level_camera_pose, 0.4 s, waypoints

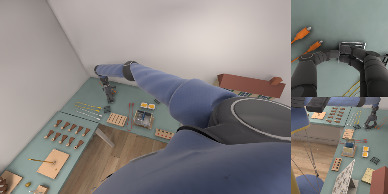R -382 932 694, 2 99 -14, 21 -14 -97, 0, tips 0 -11 158, 15 9 159, -15 9 159. Base. Camera 935, 0 79 61, 100 0 0
R405733424502599486521486403000t500500500i500500500m500500500 B500500500

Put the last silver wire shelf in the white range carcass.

R405731424t500507496i500494498m500494498
